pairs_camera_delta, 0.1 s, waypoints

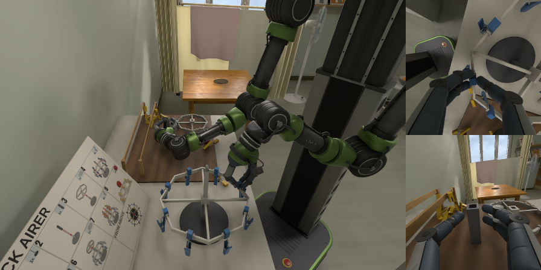R -173 -62 1084, -4 -51 86, 100 0 5, 32, tips 0 -26 146, 12 24 147, -12 24 147. L 116 149 707, 1 82 57, -95 18 -25, 6, tips 0 13 145, 12 -8 147, -12 -12 146. Base. Camera 662, 3 -81 -58

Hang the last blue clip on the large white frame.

R: position x=+0 y=+0 z=+0 rotation rx=+0.0 ry=-0.5 rz=-0.2 grip=-13 thumb thumb_x=+0 thumb_y=+7 thumb_z=+0 index index_x=+0 index_y=-7 index_z=+0 middle middle_x=+0 middle_y=-6 middle_z=+0 | L: position x=+1 y=+0 z=+0 rotation rx=+0.5 ry=-0.4 rz=-0.4 grip=+9 thumb thumb_x=+0 thumb_y=+5 thumb_z=+0 index index_x=+0 index_y=-6 index_z=+0 middle middle_x=+0 middle_y=-5 middle_z=+0 | base forward=+0 left=+0 turn_left=+0.0
